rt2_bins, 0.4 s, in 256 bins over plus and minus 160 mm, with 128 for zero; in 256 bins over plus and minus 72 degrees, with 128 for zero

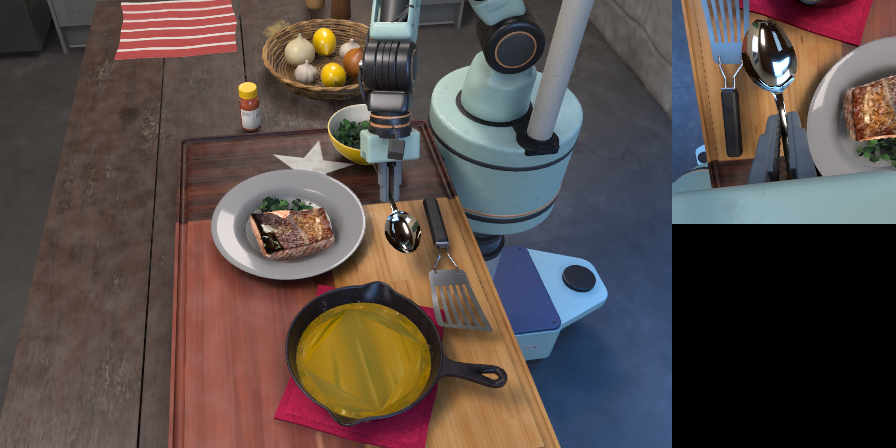R 363 402 1031, 3 42 -91, 99 9 7, 8. Camera 576 1162 1785, -11 -69 -71, -99 15 1

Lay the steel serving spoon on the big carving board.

0 130 136 92 144 129 128 255
